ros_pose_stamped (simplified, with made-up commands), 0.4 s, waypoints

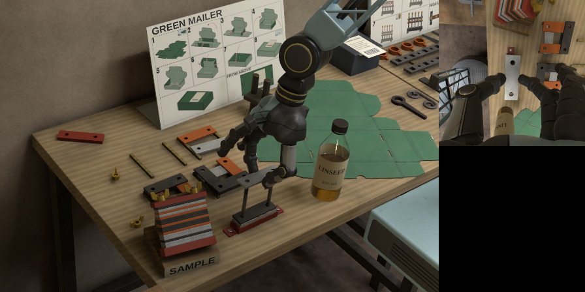R 413 290 138, 3 21 -98, 100 1 4, 23, tips 0 -24 175, 30 94 177, 0 22 177, -30 102 174. Base. Camera -396 1070 1030, 62 -51 -60, -58 -81 8
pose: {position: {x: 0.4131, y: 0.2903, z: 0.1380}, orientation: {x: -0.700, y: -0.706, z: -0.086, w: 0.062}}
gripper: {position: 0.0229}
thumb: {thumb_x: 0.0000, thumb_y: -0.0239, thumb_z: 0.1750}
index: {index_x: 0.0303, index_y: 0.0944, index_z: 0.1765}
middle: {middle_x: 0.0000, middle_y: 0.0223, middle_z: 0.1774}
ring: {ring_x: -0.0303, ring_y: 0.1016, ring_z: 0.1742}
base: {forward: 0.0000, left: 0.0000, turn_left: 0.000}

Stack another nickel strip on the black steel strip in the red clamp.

pose: {position: {x: 0.4126, y: 0.2903, z: 0.1081}, orientation: {x: -0.700, y: -0.707, z: -0.086, w: 0.062}}
gripper: {position: 0.0082}
thumb: {thumb_x: 0.0000, thumb_y: 0.0028, thumb_z: 0.1629}
index: {index_x: 0.0303, index_y: 0.0940, index_z: 0.1767}
middle: {middle_x: 0.0000, middle_y: -0.0194, middle_z: 0.1552}
ring: {ring_x: -0.0303, ring_y: 0.1081, ring_z: 0.1698}
base: {forward: 0.0001, left: 0.0000, turn_left: 0.000}
